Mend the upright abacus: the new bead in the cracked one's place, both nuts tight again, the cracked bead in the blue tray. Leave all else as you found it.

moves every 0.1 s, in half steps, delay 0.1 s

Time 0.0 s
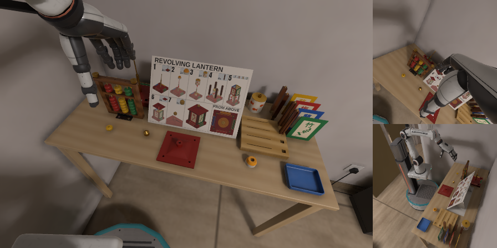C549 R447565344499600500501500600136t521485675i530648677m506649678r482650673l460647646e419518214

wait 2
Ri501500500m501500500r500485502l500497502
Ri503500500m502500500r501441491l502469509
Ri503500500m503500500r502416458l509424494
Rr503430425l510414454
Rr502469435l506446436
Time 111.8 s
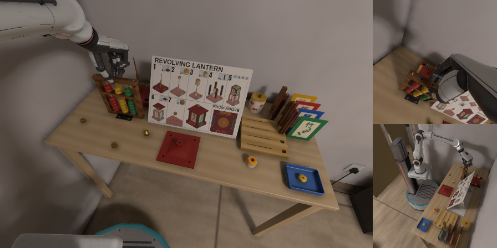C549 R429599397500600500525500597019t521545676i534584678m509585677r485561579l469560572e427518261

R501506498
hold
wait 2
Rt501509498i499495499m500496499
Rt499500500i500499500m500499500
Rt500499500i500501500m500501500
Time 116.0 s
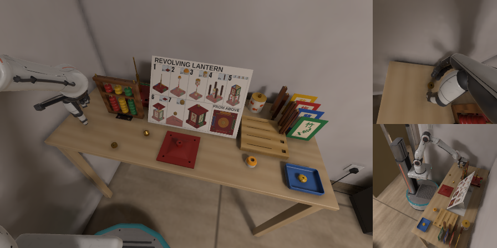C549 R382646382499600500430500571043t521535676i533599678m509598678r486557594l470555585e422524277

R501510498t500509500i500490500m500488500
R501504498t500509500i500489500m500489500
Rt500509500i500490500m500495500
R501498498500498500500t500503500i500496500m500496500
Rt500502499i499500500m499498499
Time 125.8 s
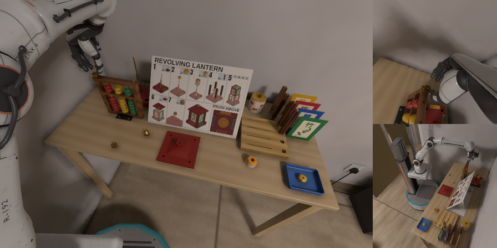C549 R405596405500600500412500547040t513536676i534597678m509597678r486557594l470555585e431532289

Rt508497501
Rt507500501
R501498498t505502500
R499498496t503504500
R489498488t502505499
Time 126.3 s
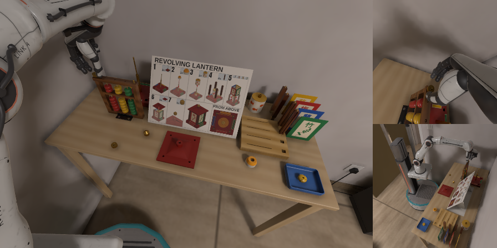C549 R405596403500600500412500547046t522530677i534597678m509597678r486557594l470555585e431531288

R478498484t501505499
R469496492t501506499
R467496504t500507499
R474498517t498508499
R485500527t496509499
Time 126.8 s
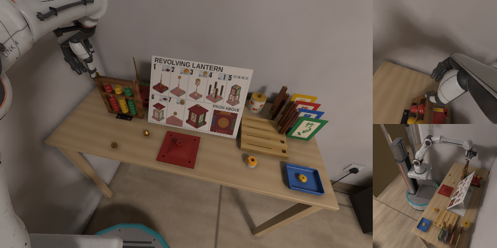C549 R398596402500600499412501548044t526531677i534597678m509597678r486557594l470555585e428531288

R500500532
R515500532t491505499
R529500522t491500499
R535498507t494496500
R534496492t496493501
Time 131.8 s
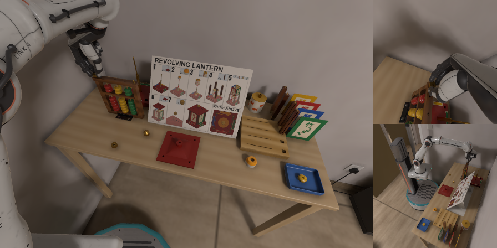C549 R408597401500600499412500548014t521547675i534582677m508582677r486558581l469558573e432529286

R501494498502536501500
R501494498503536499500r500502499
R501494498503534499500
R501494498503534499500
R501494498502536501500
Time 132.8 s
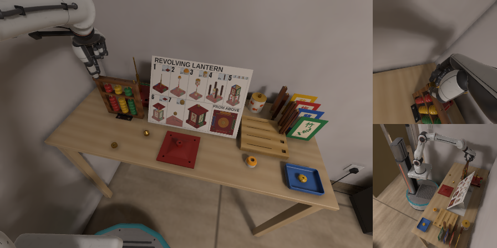C549 R408597401499600499458500591014t520547675i534582677m508582677r486561579l469559572e428521271

R499494497501534498500
R501494498501536498500
R499494497501536498500
R499494497501536498500
R499494497501536498500
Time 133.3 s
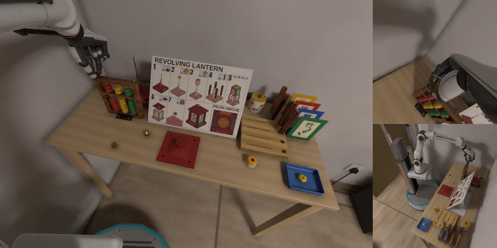C549 R408597401499600499494501600014t519547675i534581677m508582677r486561579l469559572e425519266

R499494497501534498500
R499494497501534498500t506521494
R499492497501534498500
R501492498501522498500
R501494498t508520493m500487494
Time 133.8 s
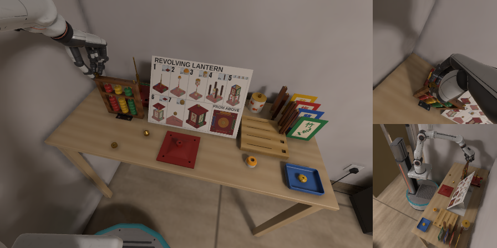C549 R408597401499600500525500597014t518547675i534581677m508584678r486561579l469559572e423520266

hold
R501498498500500500500
hold
hold
hold
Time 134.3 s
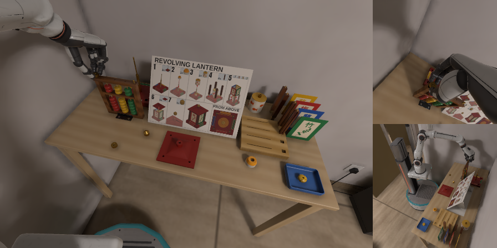C549 R408597401500600500526500596014t518547675i534581677m509583678r486561579l469559572e422520266

Rt509521494
Rt507517495i498492497m499489495
Rt503506498i499497499m500496498
Rt499500500i500501500m500501500
Rt500499500m500501500
Rt500499500i500502500m500502500
Rt501498500i500502500m500502500
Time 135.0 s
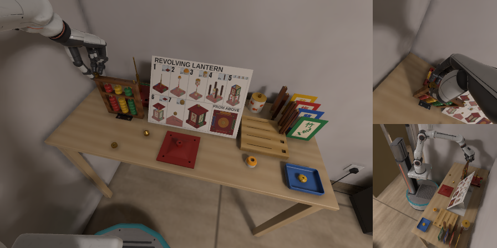C549 R408597401500600500526500596018t518545676i534583677m509585678r486561579l469559572e422520266

R501496498t501495500i500507500m500506500r500499501l500499501
R503484497t502489500i500514500m500514499r500498506l501497504
R503470497t502485501i500518501m500516500r500498505l501497508
R501462496t502487501i500515501m500513500r500498509l500500505
R501464496t502493501r500500506l500500503
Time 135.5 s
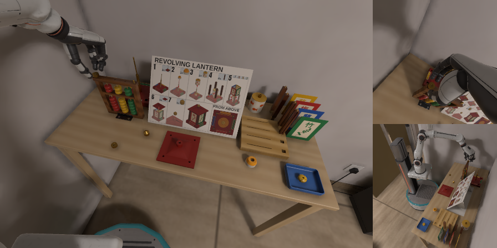C549 R408593401500600500527500596048t520532676i534600678m509601678r486559585l469556578e422519266

R501472477498496499500r499500505l501500502
R499480453500490500500r500500503l501500502
R498488423500482500500i499501500l500500502
R500500403500478500500r500499502l500500502
R507526401500476500500r500499502l500500502
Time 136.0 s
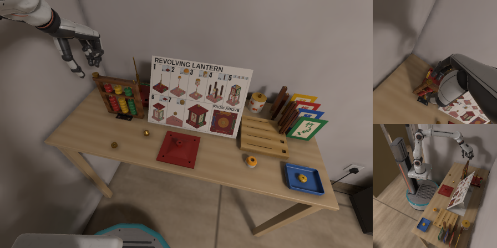C549 R407588389500600500517500599057t521527677i534605678m509605678r486558592l469557582e425515250

R514554414497474501500l501500502
R525578424496474501500
R535586433497476501500l501499501
R538588441497476501500
R540590442497476501500l500499501
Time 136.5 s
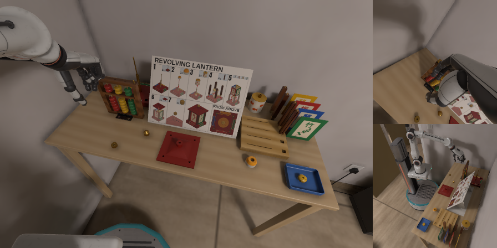C549 R413605368500600500493500600057t521527677i533606678m509605678r486557594l470556584e428514234

R541586446500478500500
R540582448500478500500
R539578452498478499500
R538580454498478499500
R532574460500482500500
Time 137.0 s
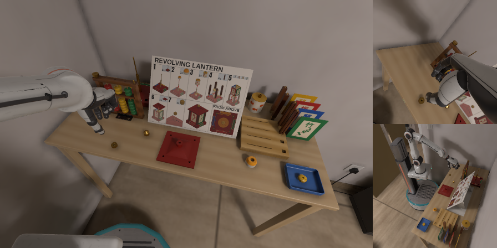C549 R424628354500600500472500596057t521527677i533606678m509605678r486557594l470555585e427514234

R525564470500488500500
R517552480498492499500
R508536490498496499500
R502524494
hold
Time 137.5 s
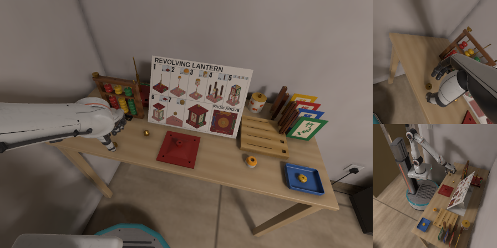C549 R428642348500600500464500593057t521527677i533606678m509605678r486557594l470555585e428514240

hold
hold
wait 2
R499500502
hold
hold
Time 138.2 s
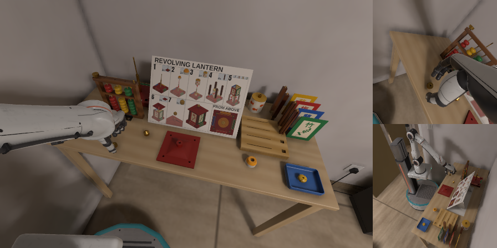C549 R428643348500600500464500593057t521527677i533606678m509605678r486557594l470555585e428514240

hold
R502510501502498501500t500504500i500496500m500496500
R502520501t500509500i500490500m500491500
R503522499t500512500i500487500m500488500
R501518498t500511500i500487500m500488500
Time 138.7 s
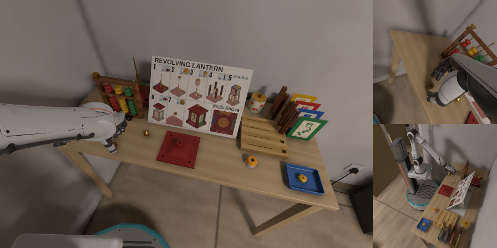C549 R428646348500600500463500593045t522533677i533599678m509599678r486557594l470555585e429515243

R500510500t500511500i500487500m500488500
R500504500t500510500i500492500m500488500
R501502498500498500500t500510500i500493500m500494500
Rt500505500i500498500m500496500
Rt500505498i500495498m500498498r500500499l501500499
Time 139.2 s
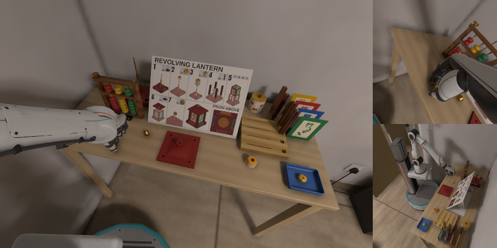C549 R428648348500600500462500593018t522545677i534585679m509584679r486557594l470555585e429515244

Rt501511496i499492497m500494497r500500496l501501496
Rt501517494i498490497m499492496
Ri498492497r500500496l501501496
R500498500t501518495i498490497m500492497r500500496l501501496
R500480500t502517495m500492497r500500496
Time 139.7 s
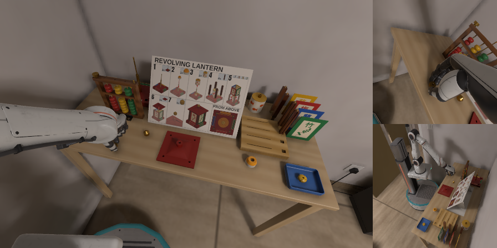C549 R428648348500600500462500593014t521547676i534583678m508582677r486557589l470557580e429515244

R501460503r500501496l500501497
R505438510502496501500r499501496l500501497
R510426520500490500500
R515416530498486499500r499501496l500501497
R517412539497484501500
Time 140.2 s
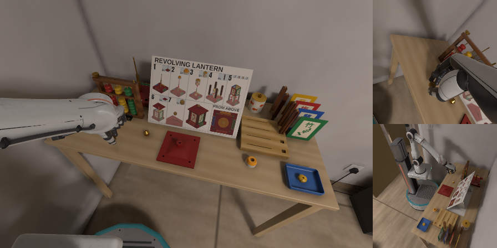C549 R430634351500600501457499590014t521547676i534583678m509582678r486558583l470558575e428514238

R520410542497482501500r500502497l500501498
R521410545498482499500
R520408547500482500500
R520410547499482502500r499502499
R522410549499482502500
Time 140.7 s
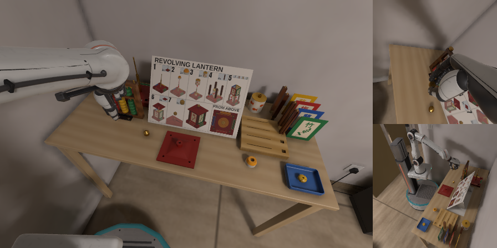C549 R434609363500600501443499582014t521547676i534583678m509582678r486560580l469559573e430515245

R523414552498482499500
R529420558500480500500
R534432564500482500500
R538456569499484502500
R540478572499484502500
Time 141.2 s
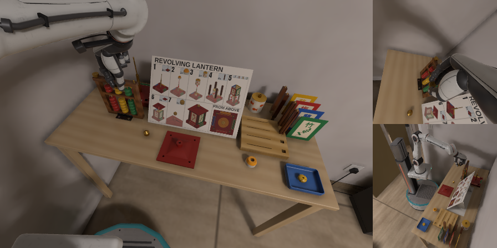C549 R442588379500600500429500571014t521547676i534583678m509582678r485561579l469559573e437519264

R534506562500486500500
R527520547500490500500
R515524524
R508520509503498499500
R502510501
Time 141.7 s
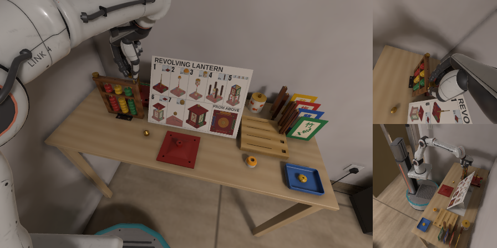C549 R449591392499600499423500564014t521547676i534583678m509582678r485561579l469560573e443526278

hold
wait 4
R499498497
hold
hold
hold
